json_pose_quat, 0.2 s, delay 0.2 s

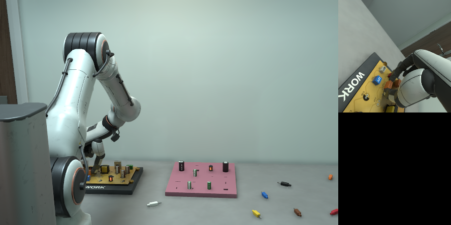R 711 155 60, 26 12 -96, -7 99 10, 6, tips 31 46 177, 31 90 179, 8 57 91, -14 53 83, -30 54 77. Base. Camera -658 -344 593, 96 14 -23, 13 -99 -3
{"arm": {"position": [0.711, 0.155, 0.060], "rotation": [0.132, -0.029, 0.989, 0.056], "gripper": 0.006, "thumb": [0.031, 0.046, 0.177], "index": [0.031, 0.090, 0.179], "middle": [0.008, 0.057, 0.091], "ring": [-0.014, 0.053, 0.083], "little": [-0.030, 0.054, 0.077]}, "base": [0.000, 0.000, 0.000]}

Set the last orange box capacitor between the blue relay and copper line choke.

{"arm": {"position": [0.710, 0.155, 0.057], "gripper": 0.000, "thumb": [0.031, 0.050, 0.176], "index": [0.031, 0.088, 0.178], "middle": [0.008, 0.058, 0.091], "ring": [-0.014, 0.054, 0.083], "little": [-0.029, 0.053, 0.078]}}
